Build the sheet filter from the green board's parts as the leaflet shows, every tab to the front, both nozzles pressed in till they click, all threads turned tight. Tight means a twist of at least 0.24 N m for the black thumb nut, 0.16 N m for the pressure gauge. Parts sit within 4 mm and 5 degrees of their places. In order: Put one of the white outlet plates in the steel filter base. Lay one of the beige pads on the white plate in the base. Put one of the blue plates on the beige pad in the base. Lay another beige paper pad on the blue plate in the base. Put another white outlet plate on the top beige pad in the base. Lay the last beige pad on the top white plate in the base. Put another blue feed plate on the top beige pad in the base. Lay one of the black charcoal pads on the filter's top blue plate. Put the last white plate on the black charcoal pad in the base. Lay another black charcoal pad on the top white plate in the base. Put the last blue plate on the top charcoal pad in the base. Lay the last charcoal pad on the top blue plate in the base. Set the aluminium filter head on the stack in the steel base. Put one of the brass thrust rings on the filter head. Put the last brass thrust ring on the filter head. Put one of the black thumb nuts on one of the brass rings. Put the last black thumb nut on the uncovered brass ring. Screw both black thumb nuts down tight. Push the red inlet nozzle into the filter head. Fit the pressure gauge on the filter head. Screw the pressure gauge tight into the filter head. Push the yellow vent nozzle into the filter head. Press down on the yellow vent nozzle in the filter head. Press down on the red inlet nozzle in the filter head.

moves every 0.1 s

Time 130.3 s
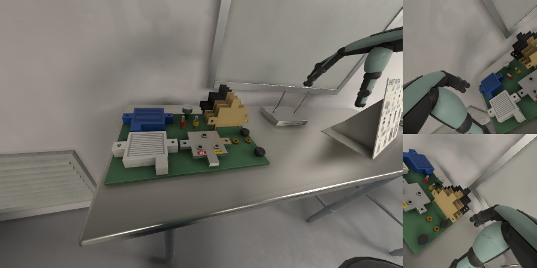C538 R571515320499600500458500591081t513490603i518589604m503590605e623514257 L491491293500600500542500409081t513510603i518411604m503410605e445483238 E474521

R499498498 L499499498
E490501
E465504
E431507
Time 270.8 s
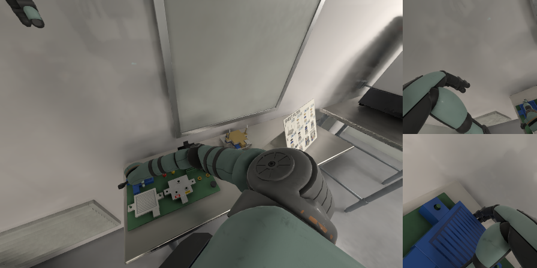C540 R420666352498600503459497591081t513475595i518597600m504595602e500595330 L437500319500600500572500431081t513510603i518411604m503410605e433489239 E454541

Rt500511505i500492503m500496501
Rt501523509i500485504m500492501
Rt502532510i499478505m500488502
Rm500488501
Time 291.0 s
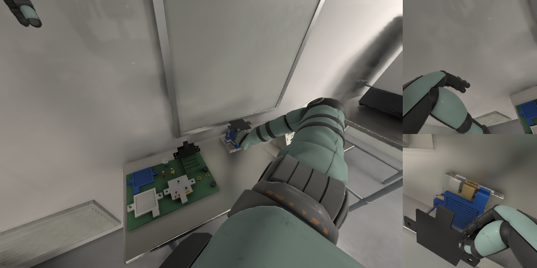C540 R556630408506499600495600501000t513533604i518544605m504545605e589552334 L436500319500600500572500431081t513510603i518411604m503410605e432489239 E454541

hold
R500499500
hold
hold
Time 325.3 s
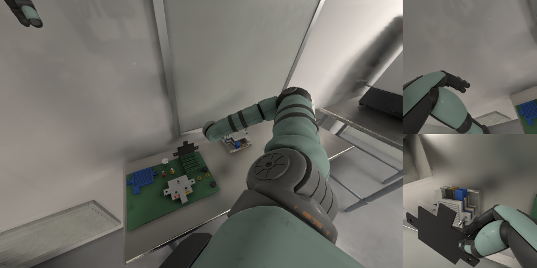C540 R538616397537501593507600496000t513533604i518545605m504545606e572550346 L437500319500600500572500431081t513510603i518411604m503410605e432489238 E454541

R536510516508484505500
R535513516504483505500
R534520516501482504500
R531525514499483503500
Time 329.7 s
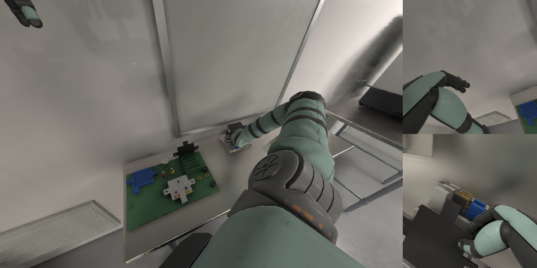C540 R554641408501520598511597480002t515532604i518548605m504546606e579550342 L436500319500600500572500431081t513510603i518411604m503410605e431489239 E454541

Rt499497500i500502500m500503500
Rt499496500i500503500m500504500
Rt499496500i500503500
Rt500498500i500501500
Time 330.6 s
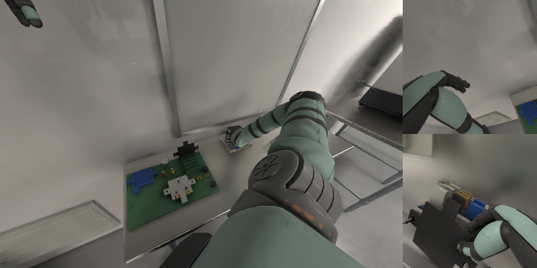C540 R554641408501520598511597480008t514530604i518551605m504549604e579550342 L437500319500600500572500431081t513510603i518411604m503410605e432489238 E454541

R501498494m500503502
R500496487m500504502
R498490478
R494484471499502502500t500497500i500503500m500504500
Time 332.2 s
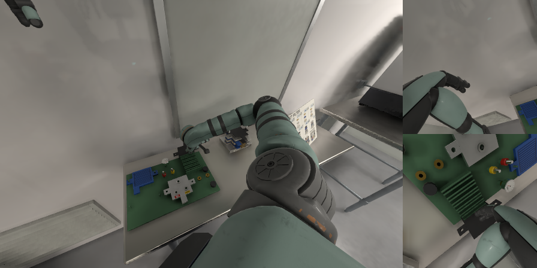C540 R496631376554556563426567503081t513474595i518604595m503605596e557560352 L437500319500600500572500431081t513510603i518411604m503410605e432489238 E454541

R452501485497523519500e468518505
R452502485498522520500
R453503484498522520500
R454503484498522520500
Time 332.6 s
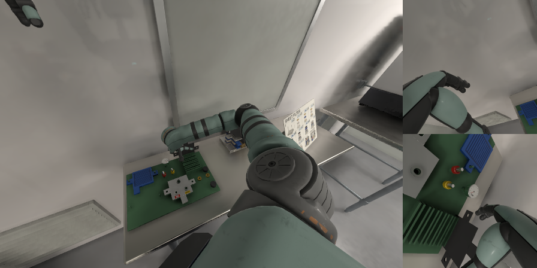C540 R475634369553574540415545530081t513473593i518605594m503605595e542568353 L437500319500600500572500431081t513510603i518411604m503410605e432489238 E454541

R454504485498522519500
R454506486498522520500
R454507486498522520500
R455508486498522520500
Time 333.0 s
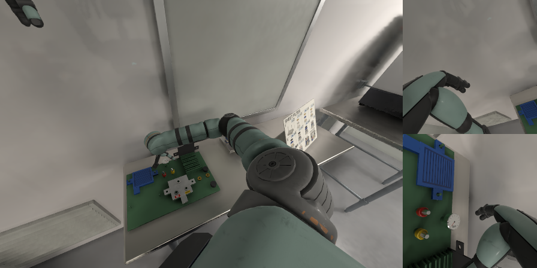C540 R454637362540589520421522557081t513473593i518605594m503605595e528576351 L437500319500600500572500431081t513510603i518411604m503410605e432489238 E454541

R456510485498521519500
R456512485498521519500
R457515486498521519500
R458517486499521519500
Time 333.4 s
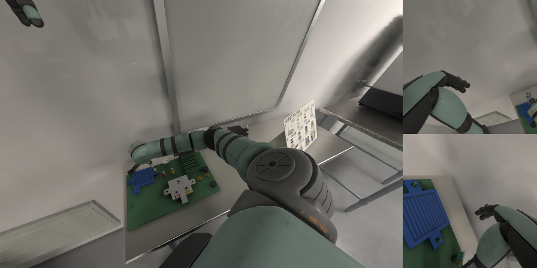C540 R434644356518598506441506580081t513473593i518605594m503606595e515585343 L437500319500600500572500431081t513510603i518411604m503410605e432489238 E454541

R460522487499520518500
R465527488499517516500
R478524492500511511500
R491517496501505505500
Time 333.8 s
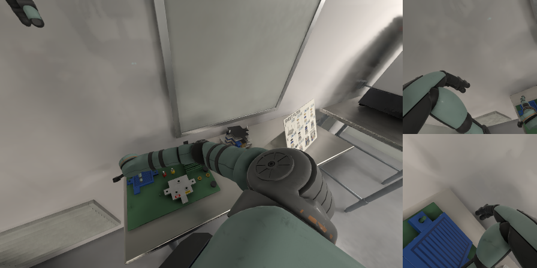C540 R421655352501600502459499591081t513473593i518605594m503606595e503593333 L437500319500600500572500431081t513510603i518411604m503410605e433489239 E454541

R499508499501501502500
hold
hold
hold
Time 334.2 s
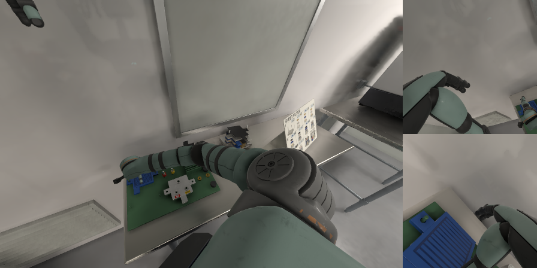C540 R420656352500600502459498591081t513473593i518605594m503606595e502594332 L437500319500600500572500431081t513510603i518411604m503410605e432489239 E454541

R500499499
hold
R500500498
R500504499
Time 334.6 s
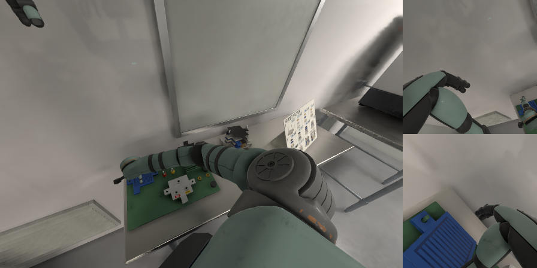C540 R420657352500600503459498591081t513473593i518605594m503606595e503595332 L437500319500600500572500431081t513510603i518411604m503410605e433489239 E454541

R501510499e496500497
R500515499500500501500
R500517499
R500518498
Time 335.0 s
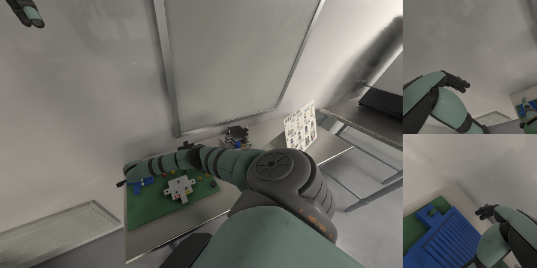C540 R420664352499600502459497591081t513473593i518605594m503606595e501596329 L437500319500600500572500431081t513510603i518411604m503410605e432489239 E454541

R500515498
R500510498
R501505499
hold
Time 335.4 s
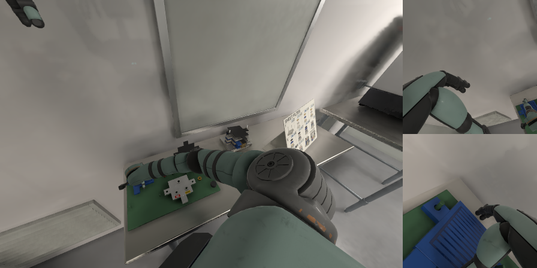C540 R420669352499600502459497591081t513473593i518605594m503606595e499597327 L437500319500600500572500431081t513510603i518411604m503410605e433489239 E454541

hold
Rt500501501i500497502m500498502
Rt500504503i500495504m500495504
Ri500495504
Rt500504503i500495504m500495504
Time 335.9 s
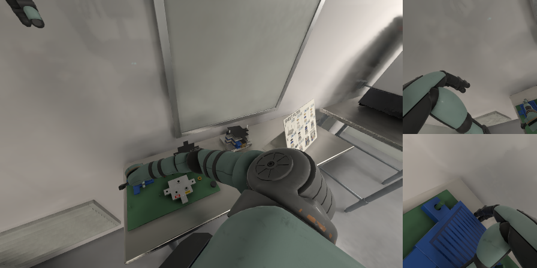C540 R420669352499600502459497591081t513476595i518600598m503601598e499597327 L437500319500600500572500431081t513510603i518411604m503410605e433489239 E454541

Ri500494504m500495503
Ri500493504m500495503
Rt500503502i500492504m500494503
Rt500504503i500497501m500495503
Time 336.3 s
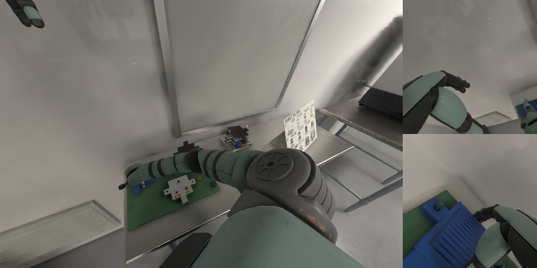C540 R420669352499600503459497591081t513478597i518596601m503597602e499597327 L437500319500600500572500431081t513510603i518411604m503410605e432489239 E454541

Rt500505503m500494503
Rt500500499m500494503
Rt500500499m500493503
Rm500492502
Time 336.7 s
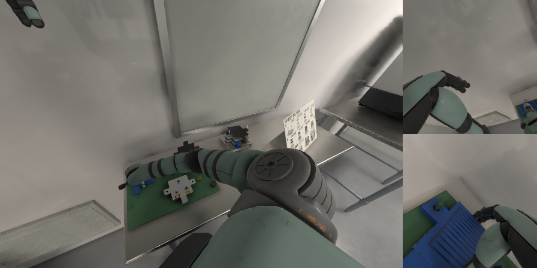C540 R420669352499600503459497591081t513478597i518595601m503596603e499597327 L437500319500600500572500431081t513510603i518411604m503410605e432489239 E454541

Rm500492502
Rm500492502
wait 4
Rm500498500
Rt500511505i500492503m500493501
Rt501523508i499484505m500488502
Rt501532508i499477505m500483502
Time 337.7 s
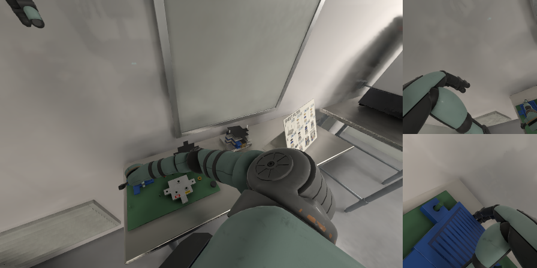C540 R420669352499600503459497591081t513480598i518594601m503594603e499597327 L437500319500600500572500431081t513510603i518411604m503410605e432489239 E454541

hold
Rt501531507i499477505m500484503
Rm500483503
hold
hold
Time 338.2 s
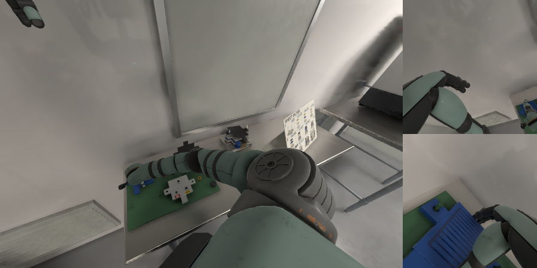C540 R420668352499600503459497591081t513481599i517593602m503593604e499597327 L437500319500600500572500431081t513510603i518411604m503410605e432489239 E454541

R501496498
R501488498
R501474498
R503462499e508488516
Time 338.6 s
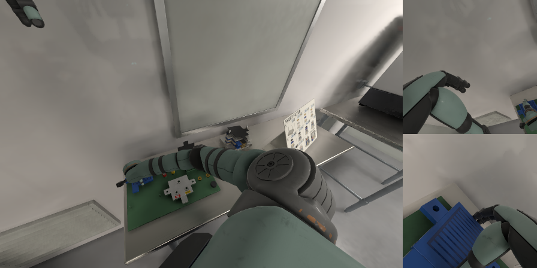C540 R420661352499600503459497591081t514481599i517593602m503593604e502596329 L437500319500600500572500431081t513510603i518411604m503410605e433489238 E454541

R507454502498500498500e511484520
R513450506496499496500e514482521
R520452510494497494500t499530506i500477505e518480523
R527457514493496493500e521478523
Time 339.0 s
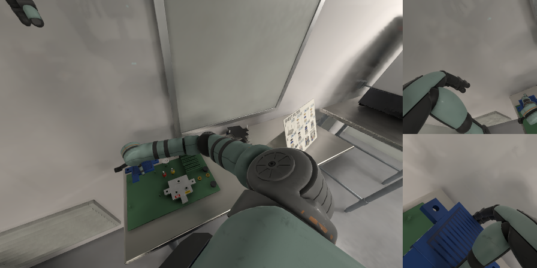C540 R427641355505600496457505590081t514482600i517593602m503593604e508589339 L437500319500600500572500431081t513510603i518411604m503410605e433488239 E454541

R533463518491496492500
R537467520489496492500t497530506i500476505
R540472520489496493500
R542475521489496494500
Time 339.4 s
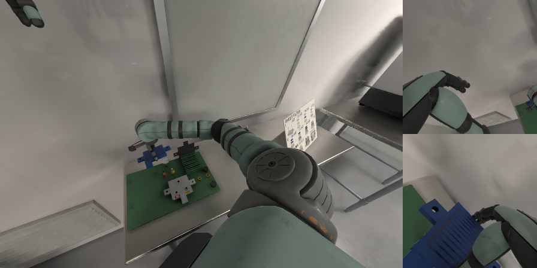C540 R444628364516597482453523585081t513481600i518593602m503593604e521580348 L437500319500600500572500431081t513510603i518411604m503410605e433489238 E454541

R543477522489496495500
R544480522489497497500
R545483522490498498500
R546485522491498500500t499529506
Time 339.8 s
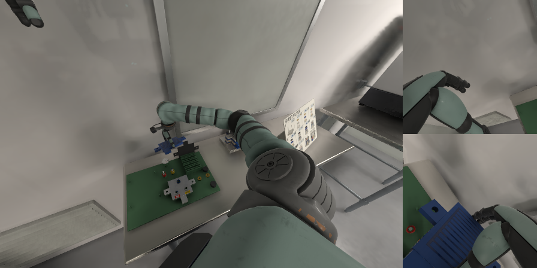C540 R461622372520593470450536579081t513481600i518593602m503593604e537573352 L437500319500600500572500431081t513510603i518411604m503410605e432489238 E454541

R547487522492498501500
R547489523493499502500
R547490523494500503500
R547492522496500504500
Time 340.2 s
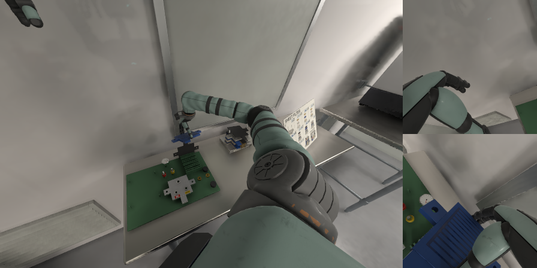C540 R484617384516590460447542573081t513481600i518593602m503593604e553568351 L437500319500600500572500431081t513510603i518411604m503410605e432489238 E454541

R548493521498500505500
R548494521500501505500
R547495521501502505500
R547496520502503505500t499528506m501483502
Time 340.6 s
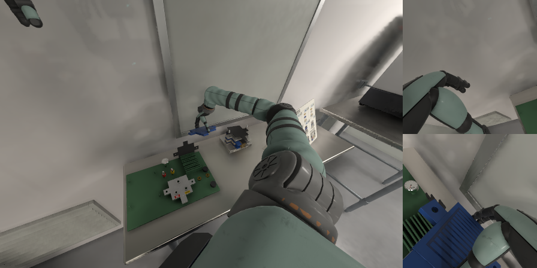C540 R504615394508591460445537574081t513481600i518593602m503593604e568564347 L437500319500600500572500431081t513510603i518411604m503410605e432489238 E454541

R548497520505504505500
R548499521507504504500e525496486
R548500520508504504500e522498487
R547501519509504503500e521495486
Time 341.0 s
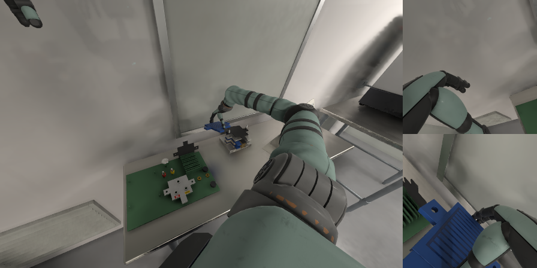C540 R525616404499595470447525581081t513481600i518593602m504592605e580561340 L437500319500600500572500431081t513510603i518411604m503410605e431489238 E454541

R547503519510505502500
R547505519511505501500t500527506
R546508519513506500500
R545511518514506499500
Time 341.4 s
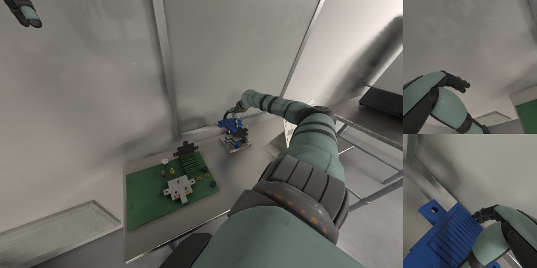C540 R546619415496599488453509588081t513481599i518593602m504592605e587560335 L436500319500600500572500431081t513510603i518411604m503410605e431489238 E454541

R542517517513506498500
R538521515512506497500
R525520509508505497500
R511516503504503498500
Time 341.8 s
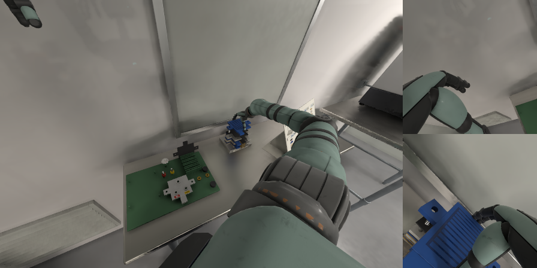C540 R560628421499600502460498592081t513481599i518593602m504592605e590566331 L436500319500600500572500431081t513510603i518411604m503410605e431489238 E454541

R502508500502501499500i498475504m499483501
R499501498
hold
hold
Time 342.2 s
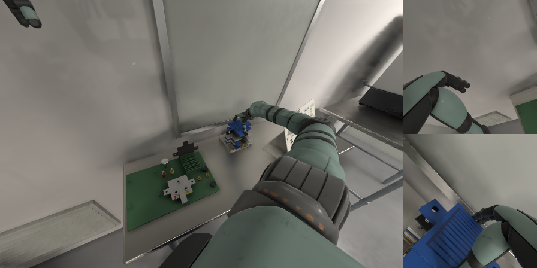C540 R560630421499600503461497592081t514481599i517592602m503592604e590567331 L436500319500600500572500431081t513510603i518411604m503410605e431489238 E454541

R501500498500499501500
R502502499499499502500
R501503499
R500504499499499501500t499526506m501484502
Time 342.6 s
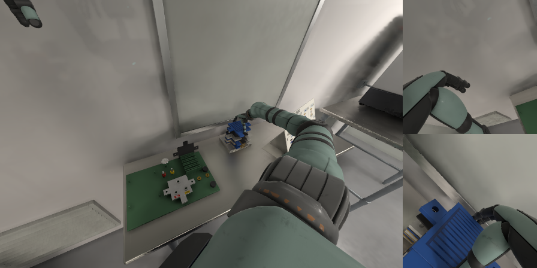C540 R561632422497600502460497591081t514481599i517592602m503592604e589570331 L436500319500600500572500431081t513510603i518411604m503410605e431489238 E454541

R500504498
R500503498
R500504498
R500504498t497526506i500476505
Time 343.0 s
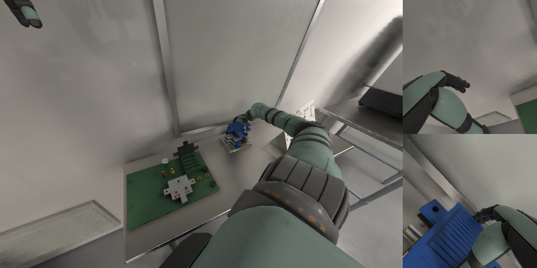C540 R561633423497600502459497591081t514481599i517592602m503592605e588571332 L436500319500600500572500431081t513510603i518411604m503410605e431489239 E454541

R500504498
hold
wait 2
R500501498
R500498498
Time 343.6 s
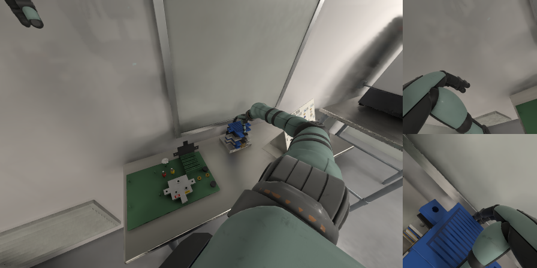C540 R561633422497600502459497591081t513480599i517592602m503592605e588571332 L437500319500600500572500431081t513510603i518411604m503410605e432489239 E454541

R499498499500499501500
R499499499t497525506i500476504
R499500498
R499502498
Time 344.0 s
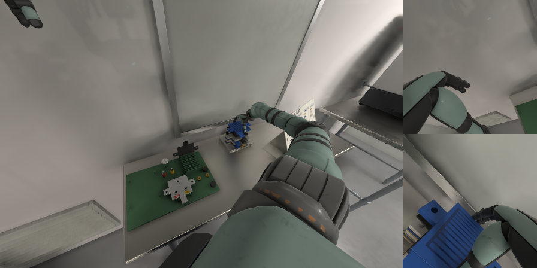C540 R560633422496600502459497591081t512480599i518592602m503591605e588571332 L436500319500600500572500431081t513510603i518411604m503410605e431489238 E454541

R500502497
R501502495
R501503496
R501504497
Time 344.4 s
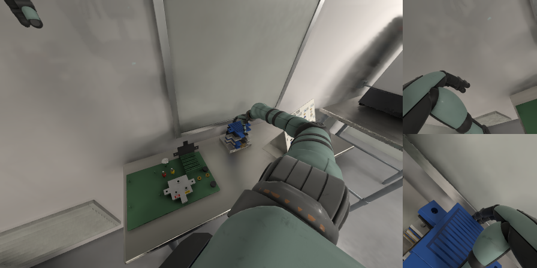C540 R561633422496600502459496591081t511480599i518592602m503592605e589572332 L436500319500600500572500431081t513510603i518411604m503410605e432489239 E454541

R500504498
R500504499t500525506
R500505499
R500507499
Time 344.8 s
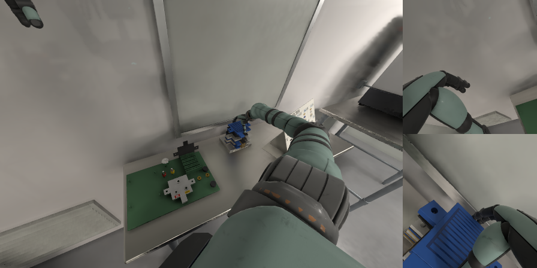C540 R561633422496600502459496591081t511480599i518592602m503592605e588572332 L437500319500600500572500431081t513510603i518411604m503410605e432489239 E454541

hold
Rt501524506
hold
hold
R500502499499502500500
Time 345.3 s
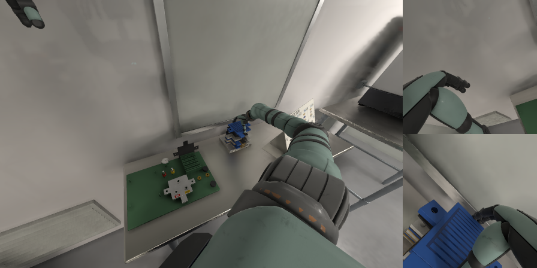C540 R561633423496600502459496591081t512480599i518592602m503592605e588572333 L437500319500600500572500431081t513510603i518411604m503410605e432489240 E454541

R499498499499503500500
R499498500499502500500
R499499501t502524506i498476504
R499501499
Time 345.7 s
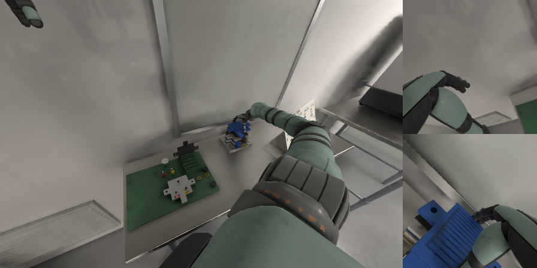C540 R560633422496600501461497592081t513480599i518592602m503591605e588571332 L437500319500600500572500431081t513510603i518411604m503410605e431489238 E454541

R499502497
R500499495
R502498493
R502499494
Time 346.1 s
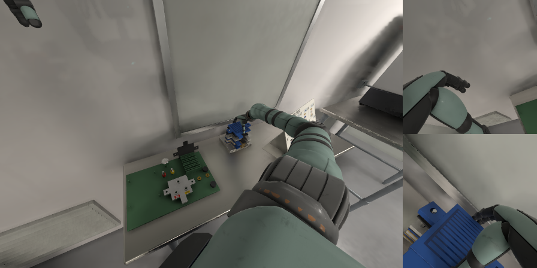C540 R561634421496600501461497592081t516481600i517592602m502592605e589571331 L436500319500600500572500431081t513510603i518411604m503410605e431489238 E454541

R501500496
R500500498t495523505i501475504m502483501
R499500499
R499500499t493523505m502483502
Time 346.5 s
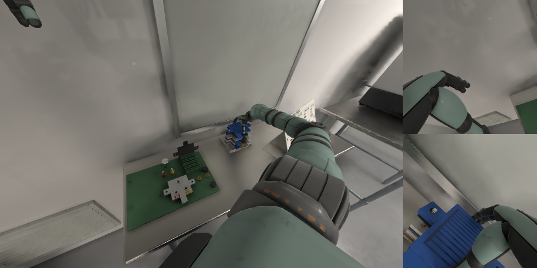C540 R561634422496600501462497592081t517481600i517592602m503592605e589572331 L436500319500600500572500431081t513510603i518411604m503410605e431489238 E454541

R500501498
R500501498
Rt492522505
hold
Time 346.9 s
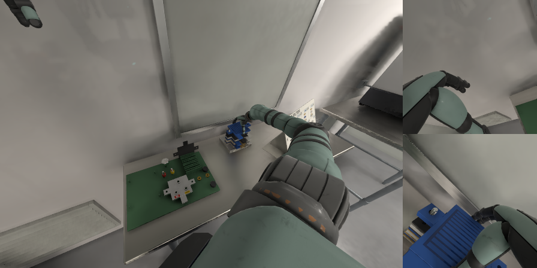C540 R560635422496600501462497592081t515481600i518592602m503592605e588572331 L436500319500600500572500431081t513510603i518411604m503410605e431489238 E454541

hold
R501495498499499502500
R502491498498498505500
R502486498497497508500
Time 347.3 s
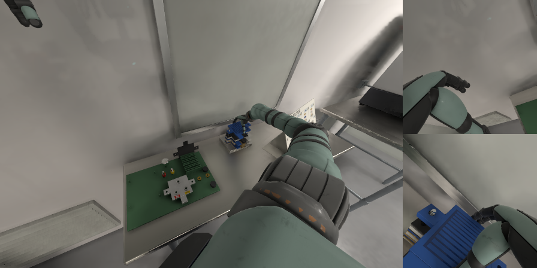C540 R561634422493600500461497592081t514481599i518592602m503592605e588573331 L437500319500600500572500431081t513510603i518411604m503410605e431489238 E454541

R502483497496497509500
R501485496497497507500
R500489496498498505500
R500493498
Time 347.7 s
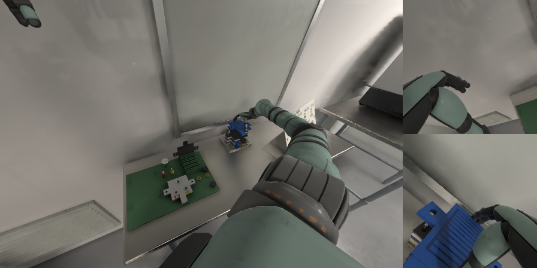C540 R561629421482598495459497591081t510480599i519591602m504592605e587573332 L436500319500600500572500431081t513510603i518411604m503410605e431489238 E454541

hold
hold
Rt500522506
R500498498
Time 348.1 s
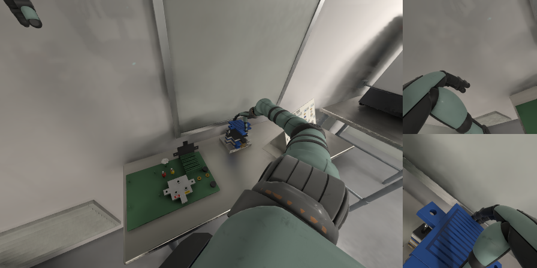C540 R561629422482598494458498591081t509480599i519591602m504592605e587573332 L436500319500600500572500431081t513510603i518411604m503410605e431489238 E454541

R500498498501500498500t501522506i498476504
R499499499502501496500
R497501501503503493500t502522506m499483501
R496502502504504492500
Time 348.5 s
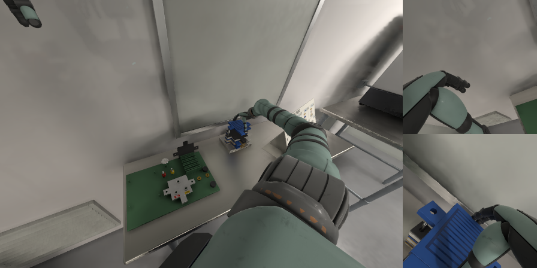C540 R560630423488599497460498592081t512480599i518591602m504591605e587572332 L436500319500600500572500431081t513510603i518411604m503410605e431489238 E454541

R497501501503503494500
R498500500502502496500
hold
hold
